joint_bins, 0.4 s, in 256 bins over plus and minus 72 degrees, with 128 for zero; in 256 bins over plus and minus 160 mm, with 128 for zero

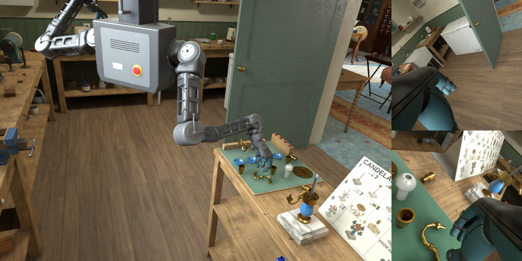R joints -36 12 39 115 -6 -92 85, 137 -602 86, -5 6 -100, -44 -90 -3, 22, tips 15 28 125, 24 65 125, 6 65 125, -10 40 66. L joints -35 69 84 123 90 -102 13, 325 501 572, 0 0 -100, -100 0 0, 96, tips 15 12 123, 21 -106 124, 4 -106 125, -13 -107 122. Torso joints 562. Base. Camera -1062 -793 861, 81 37 -46, 44 -89 6

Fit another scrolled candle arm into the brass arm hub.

127 130 123 128 127 129 138 58 128 128 128 128 128 128 128 128 128 128 128 128 128 128 128 128 128 128 128 255 128 128 128 128 128 128 128 128 128 128 128 128 128 128 128 128
